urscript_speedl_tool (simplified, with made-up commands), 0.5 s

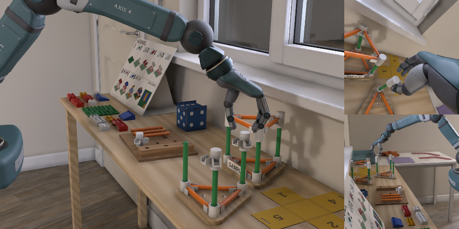R 173 311 999, 2 100 4, 98 -1 -18, 36, tips 15 20 125, 24 72 126, 6 71 125. Base. Camera 1248, 0 28 96, 100 0 0

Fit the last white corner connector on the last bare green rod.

speedl(in_tool([0.117, -0.134, -0.008, 0.01, -0.01, -0.24]), a=5)
rq_move(159)
set_thumb([0.000, 0.003, 0.000])
set_index([0.000, -0.002, 0.001])
set_middle([0.000, 0.000, 0.000])
set_base([0.000, 0.000, 0.000])
